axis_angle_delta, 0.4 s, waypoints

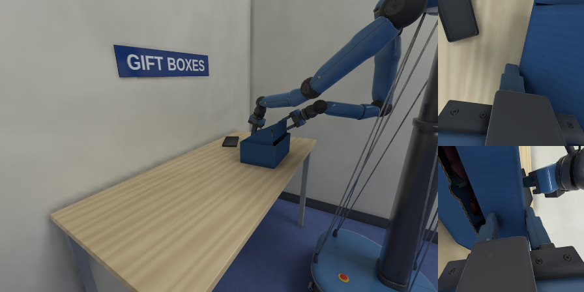R 504 -63 196, 85 2 -53, 53 1 85, 45. L 691 -58 129, 34 -20 -92, -94 -2 -34, 0. Base. Camera 156 1139 471, 53 -79 -31, -83 -55 -4

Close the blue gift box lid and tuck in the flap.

right position: -0.4 0.0 -1.7; rotation: 0.01 -1.00 -0.01 5.0; gripper: 4.5
left position: -0.1 0.0 -0.1; rotation: 0.18 0.04 0.98 0.3
base: 0.0 0.0 0.0
